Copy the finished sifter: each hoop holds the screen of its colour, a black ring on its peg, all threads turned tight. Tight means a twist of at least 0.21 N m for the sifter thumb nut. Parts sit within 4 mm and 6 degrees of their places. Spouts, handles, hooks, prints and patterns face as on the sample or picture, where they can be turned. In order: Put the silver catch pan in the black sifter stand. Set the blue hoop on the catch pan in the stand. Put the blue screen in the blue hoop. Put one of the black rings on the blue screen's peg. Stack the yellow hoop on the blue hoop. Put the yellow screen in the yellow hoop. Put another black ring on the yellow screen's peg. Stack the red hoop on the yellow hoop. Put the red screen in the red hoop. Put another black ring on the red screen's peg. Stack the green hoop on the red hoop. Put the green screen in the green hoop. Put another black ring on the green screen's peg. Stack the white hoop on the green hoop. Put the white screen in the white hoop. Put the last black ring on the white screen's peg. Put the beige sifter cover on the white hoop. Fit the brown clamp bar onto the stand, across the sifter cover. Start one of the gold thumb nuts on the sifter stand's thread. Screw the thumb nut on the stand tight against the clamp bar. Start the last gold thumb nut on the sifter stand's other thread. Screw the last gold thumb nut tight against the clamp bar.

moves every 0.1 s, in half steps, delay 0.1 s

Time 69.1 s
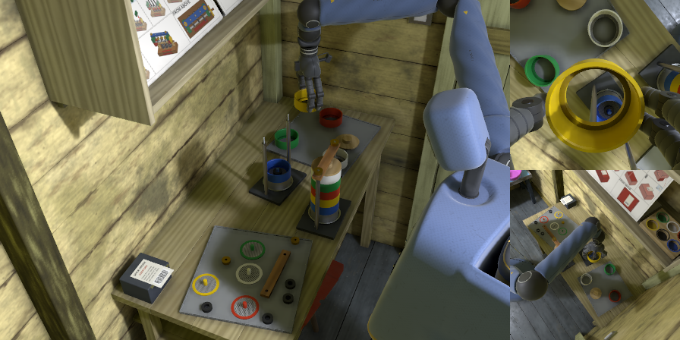C540 R530773665500600500528500404090t500442676i515555678m485555678e635672635

R418490437e426496487
R416496440e426500487
R428508447500498500500e433508493
R442524457e445516499
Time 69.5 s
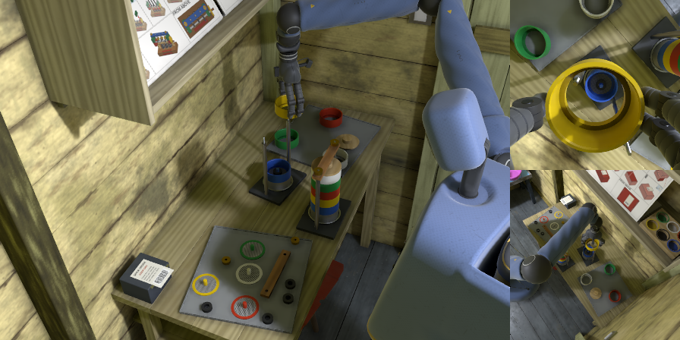C540 R512771652500600501528500404090t500442676i515555678m485555678e619669631

R462540473e465526507
R478556484e479536517
R492574491498500502500e489544525
R499590494
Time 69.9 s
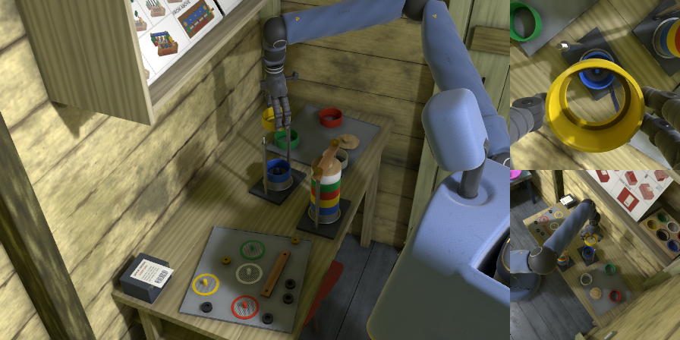C540 R503780646501600501529500404090t500442676i515555678m485555678e609673632

R501598496
R501602496e491574537
R501598496
R502588498
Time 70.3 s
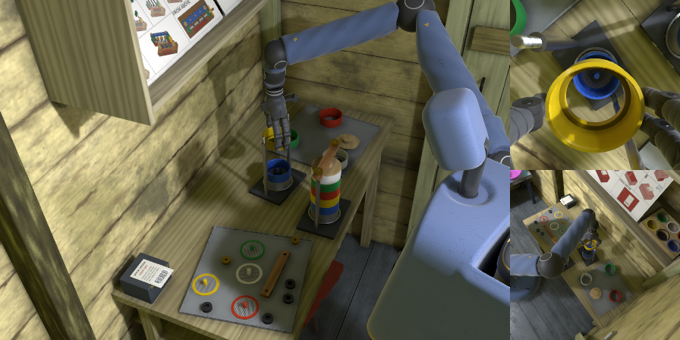C540 R502802645500600500529500404090t500442676i515555678m485555678e607686638

R501574496
R501556496
R501538496
R502522498
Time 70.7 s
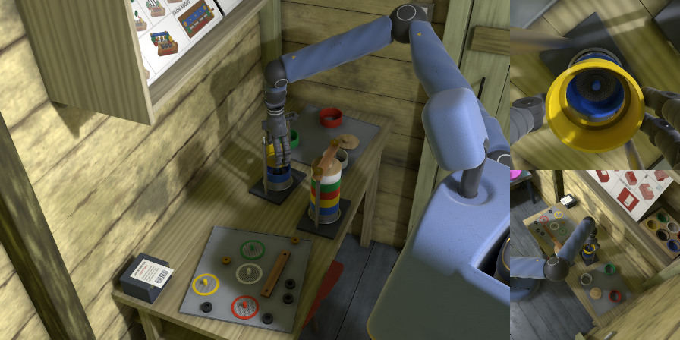C540 R502820645500600500529500404090t500442676i515555678m485555678e605697642

R502510498
hold
hold
hold
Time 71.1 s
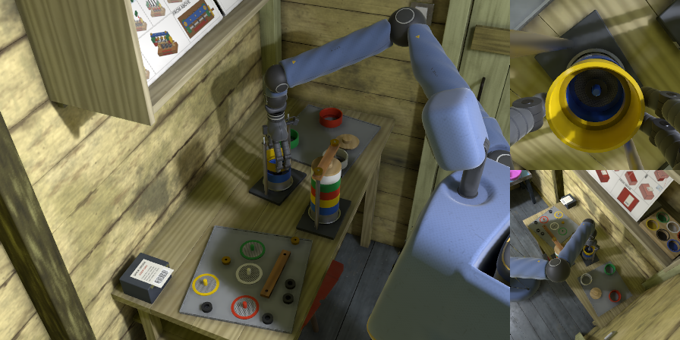C540 R503823645500600500529500404090t500442676i515555678m485555678e605699643

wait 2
R499500496
R499502494e491502498
R499502494
R499502496
